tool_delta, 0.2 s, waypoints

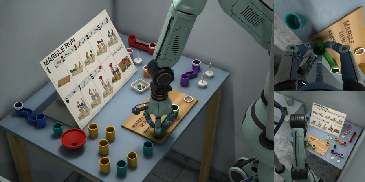R 68 1146 1149, 0 100 1, 9 -1 100, 31, tips 0 -24 145, 20 12 146, -21 12 145. Base. Camera 1202, -1 65 76, 100 1 0

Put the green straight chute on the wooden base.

R500500501502501499512t500491500i508505500m493504500
